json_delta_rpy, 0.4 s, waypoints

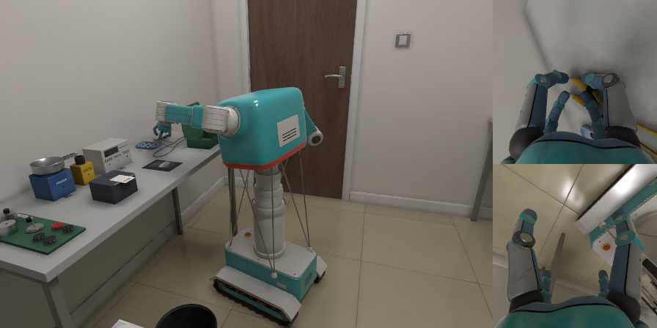R 177 -273 489, 0 0 -100, 0 100 0, 126, tips 0 -73 123, 72 0 123, 0 72 123, -72 0 123. L 726 22 782, 66 -12 -74, -64 -60 -48, 30, tips 0 22 123, 22 0 123, 0 -21 123, -22 0 123. Base. Camera -729 1184 1277, 55 -76 -36, -82 -57 -4

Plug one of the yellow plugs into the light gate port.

{"right": {"position": {"x": -0.1, "y": 0.0, "z": 0.0}, "index": {"index_x": -0.1, "index_y": 0.0, "index_z": 0.0}, "ring": {"ring_x": 0.1, "ring_y": 0.0, "ring_z": 0.0}}, "left": {"position": {"x": -2.6, "y": -2.1, "z": -4.3}, "rotation": {"roll": 0.0, "pitch": 0.1, "yaw": -1.8}, "grip": 0.12, "thumb": {"thumb_x": 0.0, "thumb_y": -8.4, "thumb_z": -0.1}, "index": {"index_x": -7.9, "index_y": 0.0, "index_z": 0.1}, "middle": {"middle_x": 0.0, "middle_y": 7.9, "middle_z": 0.1}, "ring": {"ring_x": 8.9, "ring_y": 0.0, "ring_z": 0.1}}}
